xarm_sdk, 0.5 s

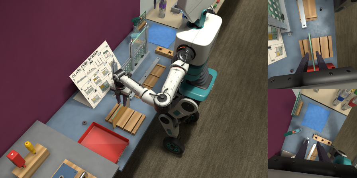R 440 -291 1118, 0 0 -100, -97 -25 0, 39. L 315 480 882, 0 0 -100, -100 1 0, 32. Base. Camera -197 1227 2108, 31 -56 -77, -87 -48 -1
right.set_servo_cartesian([439.6, -290.7, 1117.9, 179.9, 0.2, -75.4])
right.set_gripper_position(258)
left.set_servo_cartesian([315.0, 479.6, 881.9, 179.9, -0.1, -90.4])
left.set_gripper_position(211)
base.move(0.0, 0.0, 0.0)

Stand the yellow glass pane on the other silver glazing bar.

left.set_servo_cartesian([316.7, 479.3, 849.7, 180.0, -0.1, -90.3])
base.move(-0.2, 0.0, 0.0)
